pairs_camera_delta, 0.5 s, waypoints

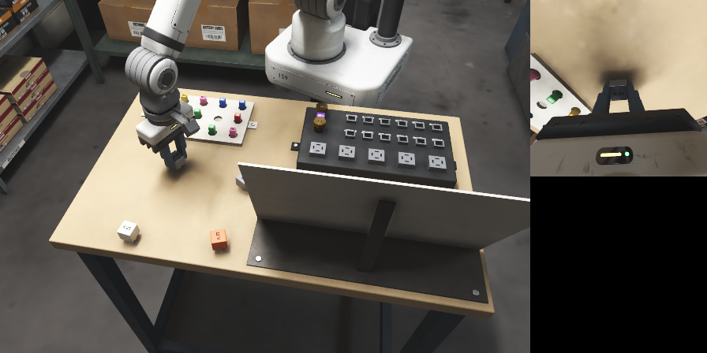R -193 -40 886, 2 64 77, -62 60 -49, 27. Base. Camera 679, -2 -65 -76

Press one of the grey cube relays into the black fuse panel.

position x=+54 y=-31 z=-43 rotation rx=-0.4 ry=-9.5 rz=-11.0 grip=-27
